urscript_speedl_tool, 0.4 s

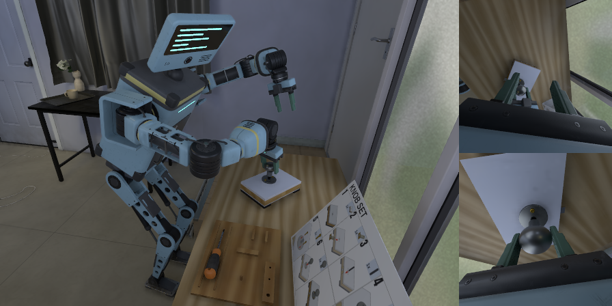R 192 581 977, 20 96 20, -69 -1 72, 53. L 259 362 1120, 30 94 -16, 72 -33 -61, 58. Base. Camera 692, 1 47 88, 100 -3 0

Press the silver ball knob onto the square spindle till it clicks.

speedl(in_tool([0.002, -0.001, 0.011, 0.00, 0.00, 0.00]), a=5) # right
rq_move(155) # right
speedl(in_tool([0.000, 0.000, 0.000, 0.00, 0.00, 0.00]), a=5) # left
rq_move(120) # left
set_base([0.000, 0.000, 0.000])
